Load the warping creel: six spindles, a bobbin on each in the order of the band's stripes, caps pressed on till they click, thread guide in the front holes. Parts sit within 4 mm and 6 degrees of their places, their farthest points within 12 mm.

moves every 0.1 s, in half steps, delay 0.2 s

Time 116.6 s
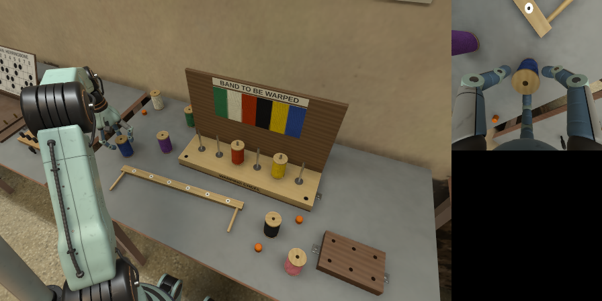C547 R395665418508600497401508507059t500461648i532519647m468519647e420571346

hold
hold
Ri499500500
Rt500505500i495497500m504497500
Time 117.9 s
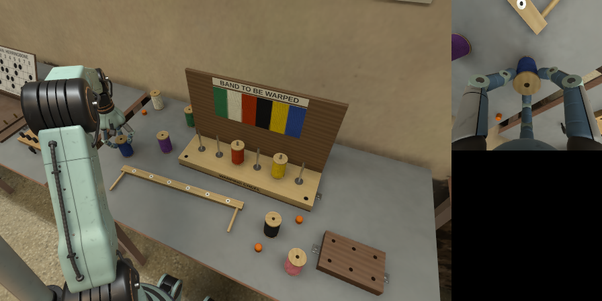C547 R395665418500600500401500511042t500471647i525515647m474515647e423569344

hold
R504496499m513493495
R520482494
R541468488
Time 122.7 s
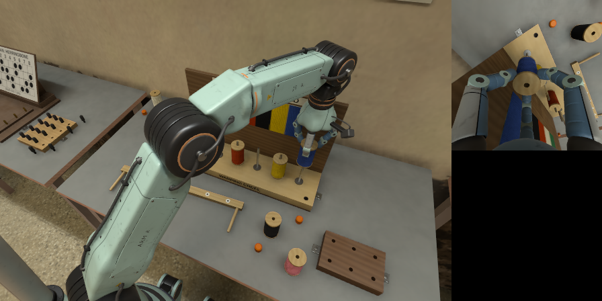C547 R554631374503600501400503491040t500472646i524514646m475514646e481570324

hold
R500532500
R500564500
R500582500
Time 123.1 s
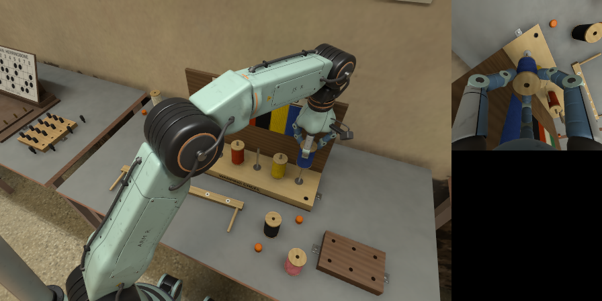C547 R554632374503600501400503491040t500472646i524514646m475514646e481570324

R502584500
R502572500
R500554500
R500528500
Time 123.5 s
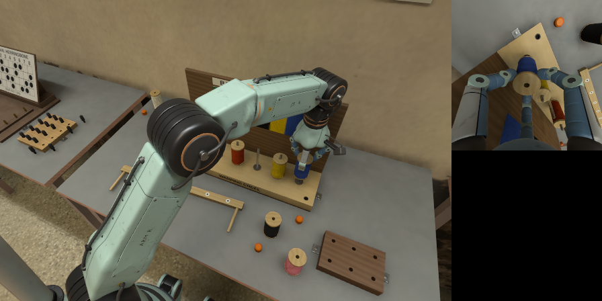C547 R554650374503600501400503491040t500472646i524514646m475514646e483572326

hold
hold
R500504500t500508497i490494496m510495497
R500502500t500503499i497498499m503498499
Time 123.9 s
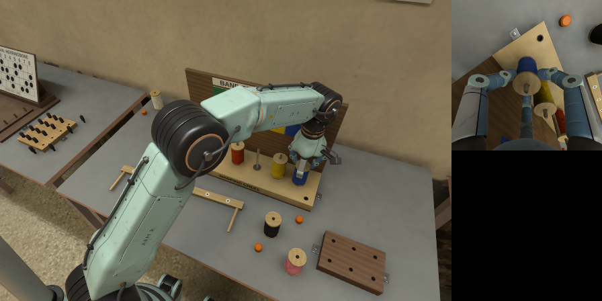C547 R554655374503600501400503491040t500472646i524514646m475514646e483572326

Rt500499500i501501500m499501500
Rt500497500i503502500m497502500
Rt500495500i504502500m496502500
Rt500488500i510506500m490506500
Rt500490500i508505500m492504500
Rt500494500m495503500
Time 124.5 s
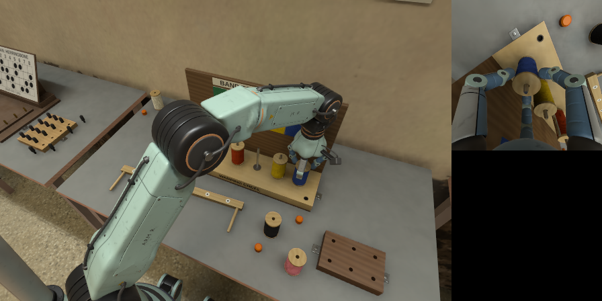C547 R554655374503600501400503491051t500466646i529517646m470517646e483572326

Ri502501500
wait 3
R500494500
R500470500
R497448495
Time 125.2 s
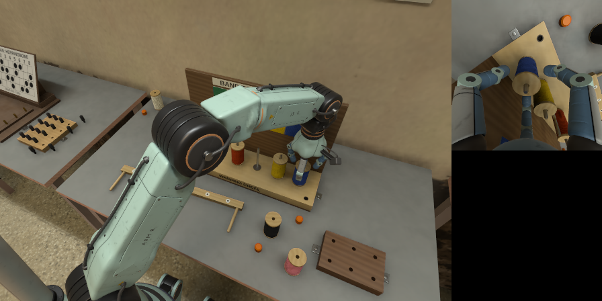C547 R554655374503600501400503491063t500460646i534520646m466520646e483572326

R478450469
R457464440
R446482424
R443498419500502500500
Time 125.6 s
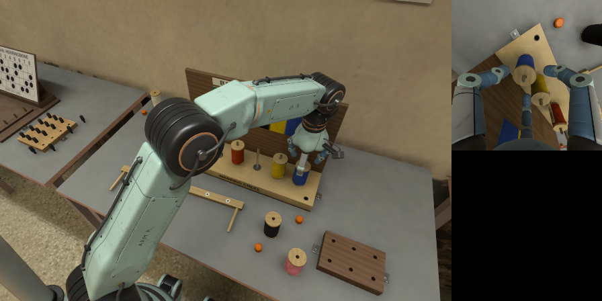C547 R551646370503600501400503491063t500460646i534520646m466520646e477565321

R447514420500512502500
R447524418497522504500
R449530418497526504500
R452530423499526504500
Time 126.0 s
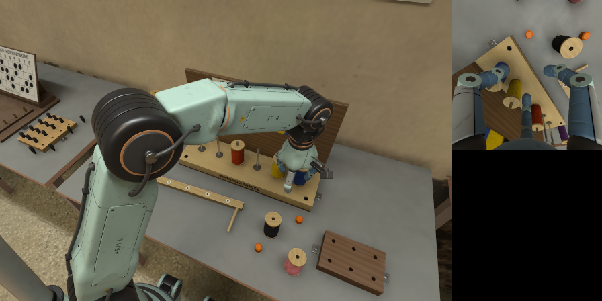C547 R539647352503600501400503497063t500460646i534520646m466520646e465555311

R460524435499522504500
R471516453497516504500
R485508474
hold
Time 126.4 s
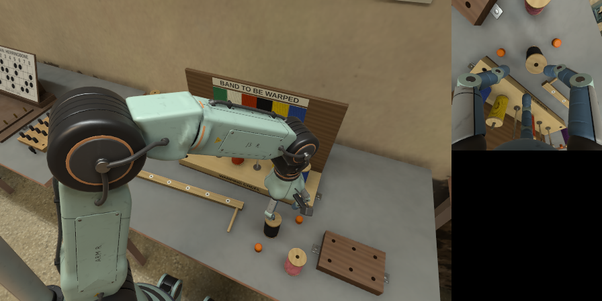C547 R528653336501600500401500516063t500460646i534520646m466520646e457551306

R500500500
R500500502500502500500
hold
R500500500500500500500
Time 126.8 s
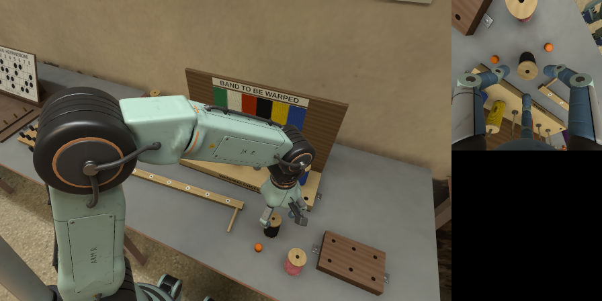C547 R528653335500600500401500517063t500460646i534520646m466520646e457551305

R500504500t500504500i497498500m504498500
R498520500i496498499m504498499
R498538500500498500500i497498500m503498500
R498546500t500503499i496497499m504498499
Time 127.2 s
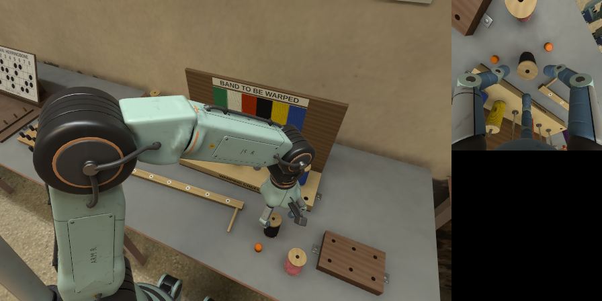C547 R528654335500600500401500517060t500462646i533519646m467519646e458552306

R500544498t500500501i501500501m499500501
R500532498t500504499i496498499m504498499
R500520500t500500501i501501501m499501501
hold
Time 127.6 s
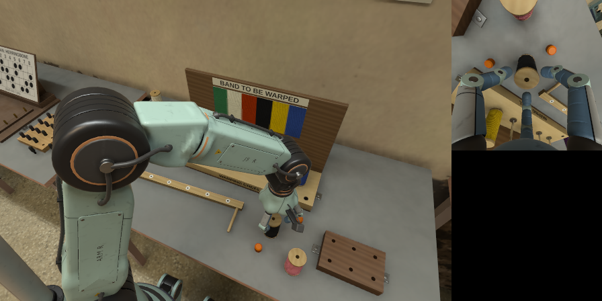C547 R528663335500600500401500516055t500464647i531517646m469517646e461553308

R500502500
Rt500499500
hold
Rt500506500i496497500m505497500
Rt500506500
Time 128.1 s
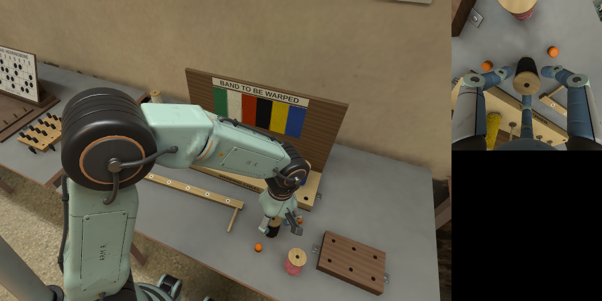C547 R528665335500600500401500516055t500464647i531518647m469518647e462553308

Rt500506500i495497500
Rt500506500i495498500m505497500
Rt500506500i495498500m505497500
Rt500501500i495498500m501500500
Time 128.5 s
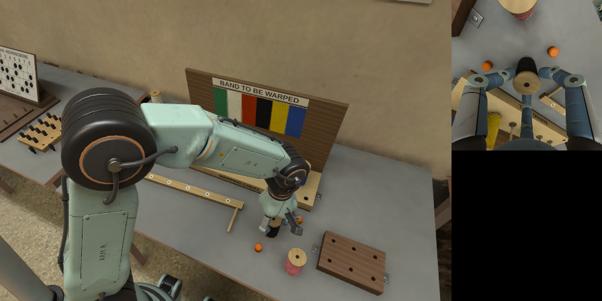C547 R528665335500600500401500516043t500471647i526515647m474515647e462553308

Rt500503498i496498498m505497498
Rt500508497i491494496m510494496
Rt500510497i491494496m512493495
Rt500509497
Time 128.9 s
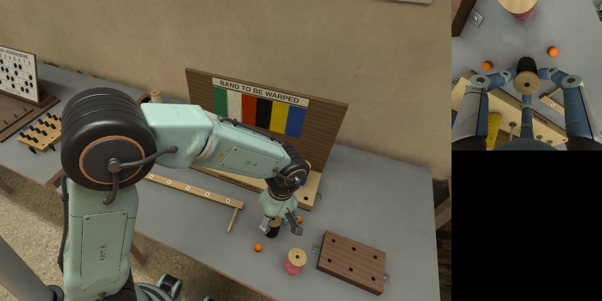C547 R528665335500600500401500516041t500473647i524514647m474515647e462553308

hold
R500496502i491494496
R495478513
R490458529500498500500
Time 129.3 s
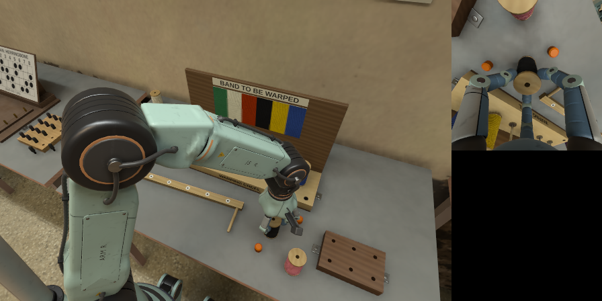C547 R527664335500600500401500516040t500473647i524514646m475515647e462553308

R481444551500494502500
R475438571500488502500
R472436578500486500500t500510496i488493495m512492495
R472436578500486500500t500511496i487493495m514491494
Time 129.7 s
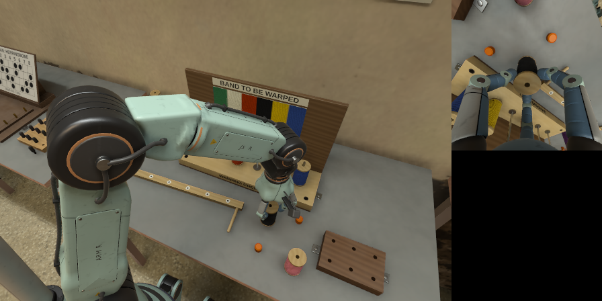C547 R524654345500600500401500512040t500473647i524514646m475515647e457552308

R474438576502486500500i486492495
R478440579502486500500
R479442583500486500500
R480446586500486502500m515491494
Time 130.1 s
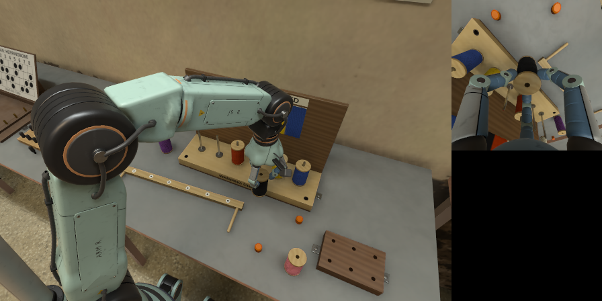C547 R518640362500600500400500501039t500473647i524514646m475514647e455552310

R484450587502488502500
R488454587502490500500
R491468574
R494480558
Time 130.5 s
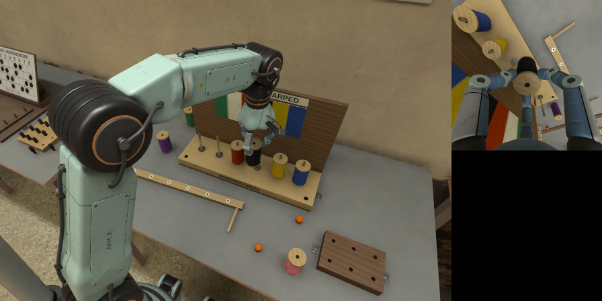C547 R515629381500600499400500492039t500473647i524514646m475514647e458556317

R498490532
hold
hold
hold
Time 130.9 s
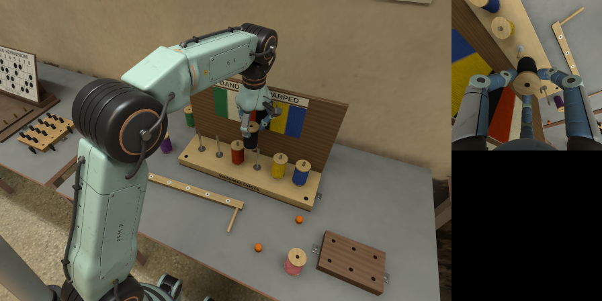C547 R514626389500600500400500491039t500473647i524514646m475514647e460558322

R516502501
R532506502
R532508502
R522508502
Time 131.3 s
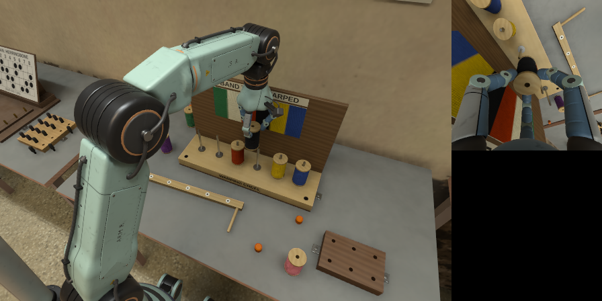C547 R517626389500600500400500491039t500473647i524514646m475514647e462560323

R512506500
R504508499
R500510500
R500512500
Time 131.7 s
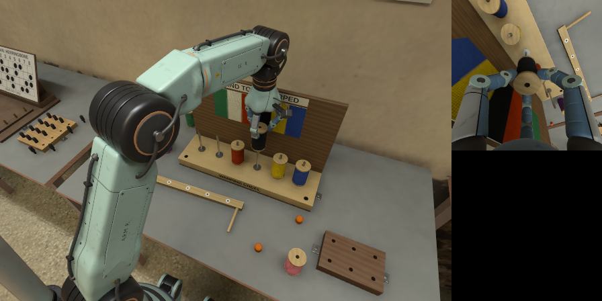C547 R521628389500600500400500491039t500473647i524514646m475514647e464561324

R500512500
R500512500
R500508500
hold
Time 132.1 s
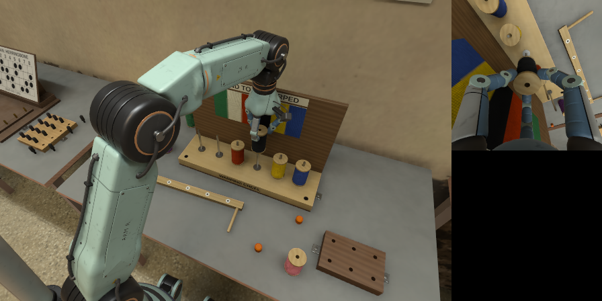C547 R521631389500600500400500491039t500473647i524514646m475514647e464561324

hold
R498532500
R500566500
R500584500
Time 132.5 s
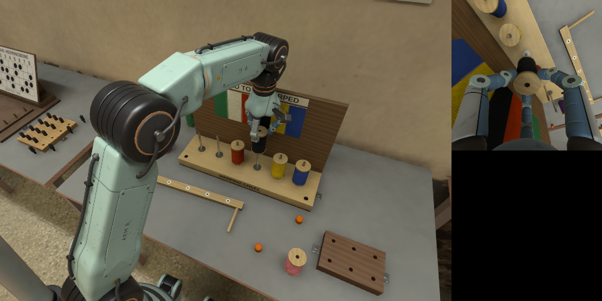C547 R520636389500600500400500491039t500473647i524514646m475514647e464561325

R500582500
R500570500
R500554500
R500528500
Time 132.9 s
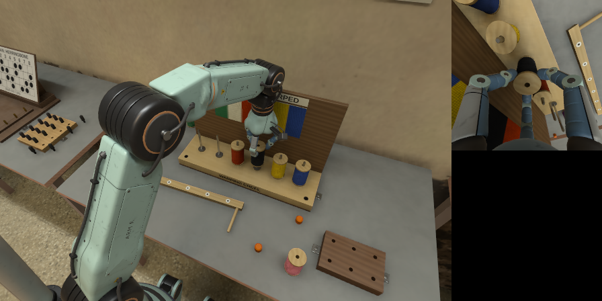C547 R521651389500600500400500491039t500473647i524514646m475514647e467564327

R500508500
hold
hold
Rt500506498i493496497m508496497
R500500500t500499500i499500500m501500500
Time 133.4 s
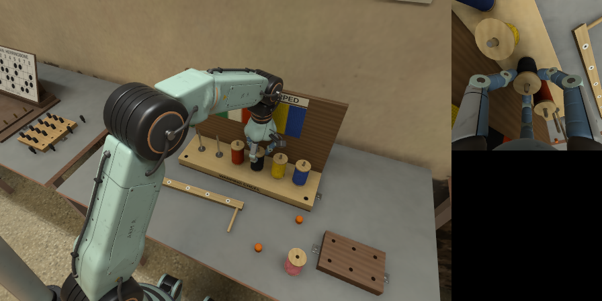C547 R521654390500600500400500491041t500472647i525515647m474515647e467564328

Rt500498500i502501500m498501500
R500496500t500496500i503502500m496502500
R500474500t500489500i509505500m491505500
R496448501500498500500t500488500i510506500m490505500
R471438504500492500500t500491500i507504500m494503500
R441444508500486500500t500497500
R420458510500482500500
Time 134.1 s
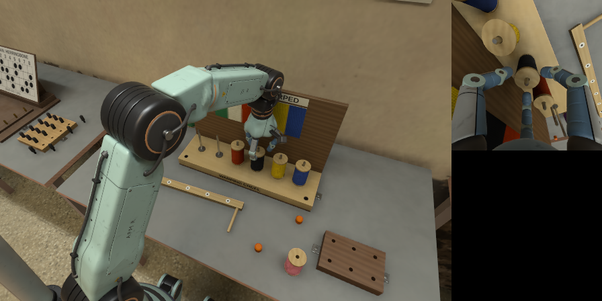C547 R520647390500600500400500490061t500461647i533519647m466519647e464562326

R413470507498480500500
R409478504500480500500
R410482502500484502500
R424484501
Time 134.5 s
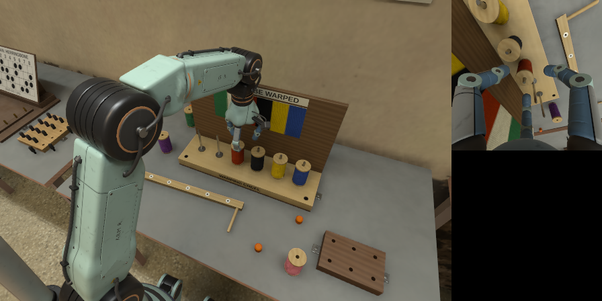C547 R502639391501600500403501477064t500460647i534520647m465520647e455556320

R446488503500498502500
R471494502
hold
hold
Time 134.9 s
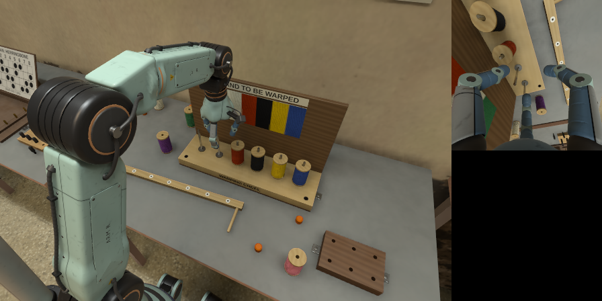C547 R488636392500600500404500471064t500460647i534520647m465520647e450553317

hold
B500501500
B501505500
B502511500
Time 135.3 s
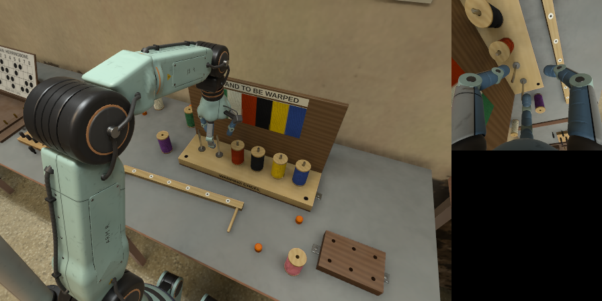C547 R487636392500600500404500471064t500460647i534520647m465520647e450554317

B503517500
B503522499
B504526499
B505530500
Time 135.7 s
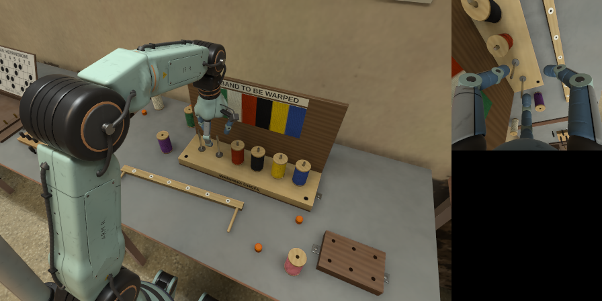C547 R483636395500600500404500471064t500460647i534520647m465520647e445554321

B505533500
B505535499
B506536499
B506535500
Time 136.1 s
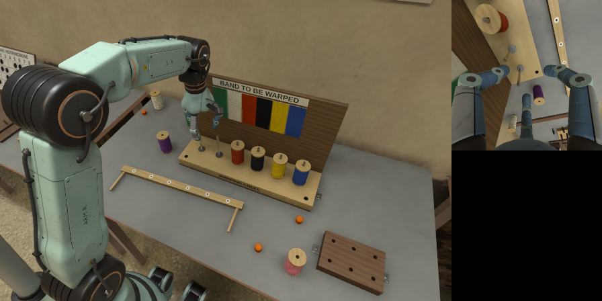C547 R472636402500600500404500472064t500460647i534520647m465520647e433554328

B506534500
B505533499
B505530499
B504526499
